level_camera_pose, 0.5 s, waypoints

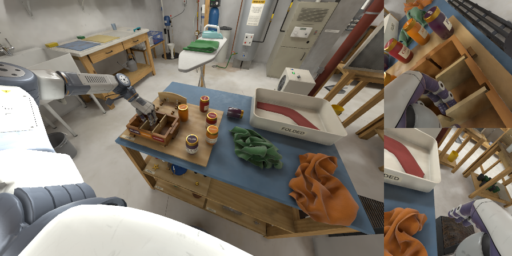R 518 300 160, 0 100 0, 76 0 65, 96, tips 15 -12 123, 21 106 124, 4 106 125, -13 107 122, -28 104 102. L -232 486 488, 1 100 -2, -94 2 34, 21, tips 15 -29 124, 24 -65 126, 7 -65 125, -10 -41 64, -21 -38 57. Camera 542, 0 74 68, 100 0 0
R629575290500600500576500565096t500500500i500500500m500500500r500500500l500500500 L442622372501600498406502534021t500500500i500500500m500500500r500500500l500500500

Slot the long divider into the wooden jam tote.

L442606372502600498400502498021m500499500r500501502l501500502
